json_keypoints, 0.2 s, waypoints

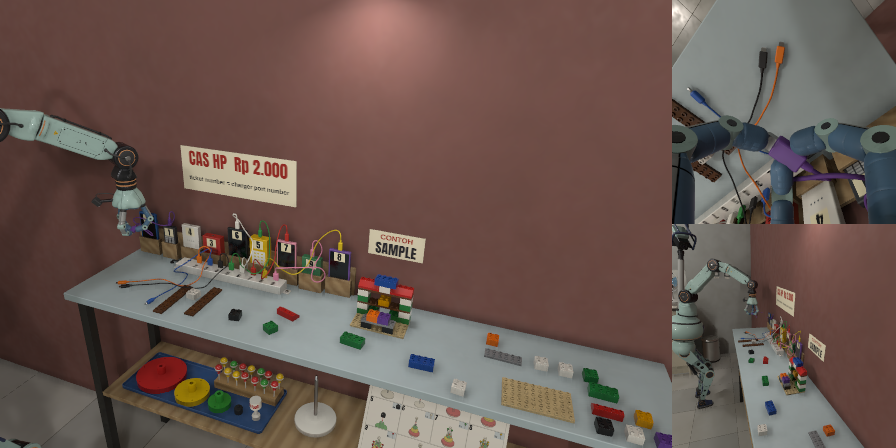R 432 -363 171, -3 -1 -100, 100 5 -3, 19, tips 0 -22 133, 14 6 131, -14 6 130. Base. Camera -873 -1182 829, 91 12 -39, 14 -99 4
{"arm": {"points": [435.7, -361.4, 290.5, 412.7, -363.5, 171.1, 451.9, -361.7, 170.0], "thumb": [0.0, -22.1, 132.6], "index": [13.8, 6.2, 130.6], "middle": [-14.2, 6.4, 130.4]}, "base": [0.0, 0.0, 0.000]}

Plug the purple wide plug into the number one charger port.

{"arm": {"points": [433.5, -365.9, 288.3, 421.7, -365.8, 168.3, 445.9, -364.6, 168.4], "thumb": [0.0, -20.8, 132.1], "index": [4.1, 3.9, 124.2], "middle": [-4.5, 4.0, 124.0]}, "base": [0.0, -0.1, 0.000]}
